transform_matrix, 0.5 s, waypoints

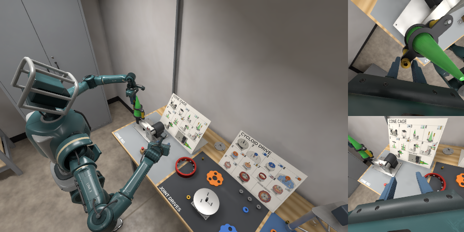R 434 -353 299, 67 46 -58, 56 -83 0, 53. L 550 160 240, -2 1 -100, -87 -50 1, 31. Base. Camera 34 -837 1088, 52 53 -67, 75 -66 5
right matrix: 0.477 0.565 0.674 0.434 0.327 -0.825 0.460 -0.353 0.816 0.001 -0.578 0.299; gripper: 0.053
left matrix: 0.497 -0.868 -0.015 0.550 -0.868 -0.497 0.011 0.160 -0.017 0.008 -1.000 0.240; gripper: 0.031
base: 0.000 0.000 0.000

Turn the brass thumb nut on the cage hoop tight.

left matrix: 0.403 -0.915 -0.021 0.550 -0.915 -0.403 0.007 0.161 -0.015 0.017 -1.000 0.240; gripper: 0.017
